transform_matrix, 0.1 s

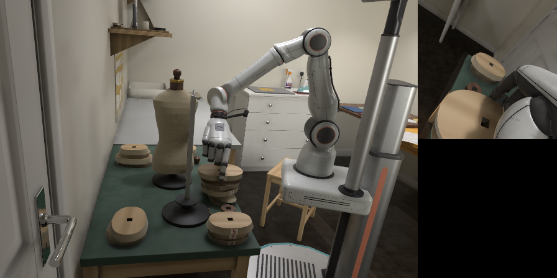R 435 201 120, 1 3 -100, -22 97 2, 78, tips 22 -1 177, 22 133 178, 9 64 89, -14 61 80, -31 59 73. Base. Camera 289 1287 608, 17 -93 -32, -98 -21 8
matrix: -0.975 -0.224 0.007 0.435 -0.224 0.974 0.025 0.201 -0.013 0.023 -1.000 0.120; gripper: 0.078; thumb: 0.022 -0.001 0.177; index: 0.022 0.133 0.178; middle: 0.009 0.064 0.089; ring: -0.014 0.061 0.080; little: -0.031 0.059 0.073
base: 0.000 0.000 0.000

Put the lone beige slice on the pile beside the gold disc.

matrix: -0.975 -0.223 -0.001 0.434 -0.223 0.975 0.019 0.200 -0.004 0.019 -1.000 0.108; gripper: 0.063; thumb: 0.024 0.042 0.176; index: 0.024 0.089 0.176
